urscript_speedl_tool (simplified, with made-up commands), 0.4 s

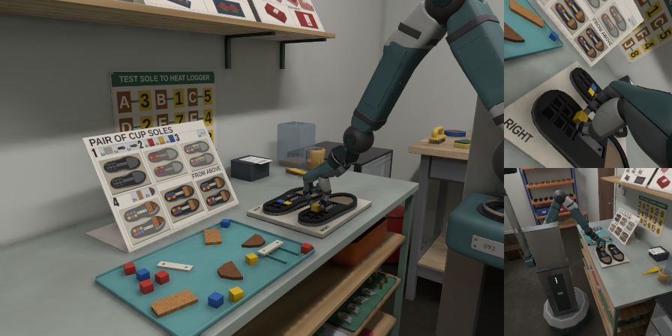R 186 372 1015, 7 99 11, -77 -2 64, 7, tips 16 31 124, 16 62 125, 7 45 63. Base. Camera 422, 0 25 97, 100 0 0

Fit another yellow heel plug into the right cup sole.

speedl(in_tool([0.002, 0.001, 0.008, 0.00, 0.00, 0.00]), a=5)
rq_move(255)
set_thumb([0.000, 0.000, 0.000])
set_index([0.000, 0.000, 0.000])
set_middle([0.000, 0.000, 0.000])
set_base([0.000, 0.000, 0.000])
